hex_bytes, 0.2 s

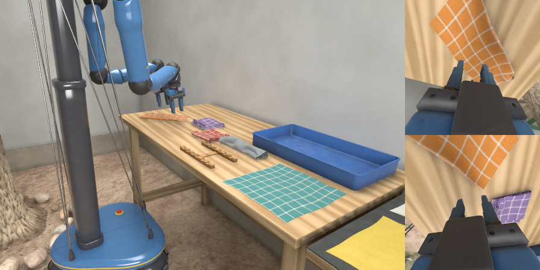R -132 400 1583, 9 99 9, 83 -13 55, 41. L -223 397 1716, 12 99 6, -83 13 -55, 40. Base. Camera 478, 0 32 95, 100 -1 0

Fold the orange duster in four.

8368187FC8177E592990E84672A81A7BD82B92591F800800800
